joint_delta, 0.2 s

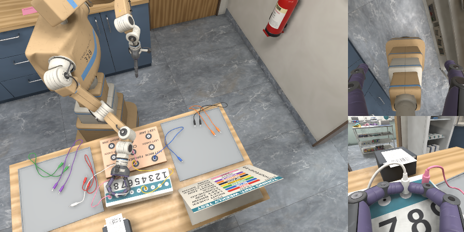R joints 28 1 46 80 54 -5 75, 287 -740 84, -10 -97 -23, -99 12 -7, 5, tips 0 -11 129, 0 10 131. L joints 118 -15 -103 78 -76 29 -87, 347 -17 188, 0 0 -100, 0 -100 0, 126, tips 0 75 146, 0 -74 147. Torso joints 531. Base. Camera 520 -963 1310, 3 48 -88, 100 0 3

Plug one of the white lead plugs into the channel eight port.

R498500505483496505512495t500514491i500477484 L501498499497500502498500 B500500500
